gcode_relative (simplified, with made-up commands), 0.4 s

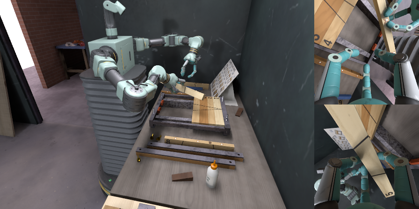R 448 -2 234, 45 72 -53, -88 24 -42, 32, tips 0 -21 143, 32 18 147, -15 2 142. L 471 135 261, -27 -47 -84, -32 -78 54, 43, tips 0 30 147, 25 -15 147, -26 -15 146. Base. Camera 555 -1047 663, -21 85 -48, 97 23 -3

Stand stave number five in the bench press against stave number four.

T1 G91 G1 X29.0 Y1.4 Z13.9 A-1.0 B19.3 C-12.2 S17.5
T2 G91 G1 X4.0 Y103.6 Z-14.0 A5.3 B-0.1 C5.5 S43.0
